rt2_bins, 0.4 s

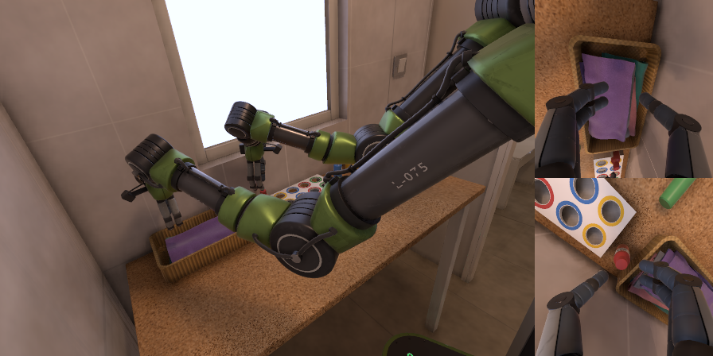R 644 -65 132, 1 -1 -100, -34 94 -1, 42, tips 0 -30 146, 12 29 147, -12 29 147. L 760 201 143, 17 -8 -98, 88 -43 19, 42, tips 0 30 145, 12 -29 147, -12 -29 147. Base. Camera 189 519 517, 52 -72 -45, -84 -53 -13

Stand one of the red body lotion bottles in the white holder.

0 128 128 128 128 128 127 170 128 128 128 128 128 128 128 128 128 128 128 128 128 128 128 170 128 128 128 128 128 128 128 128 128 128 128 128
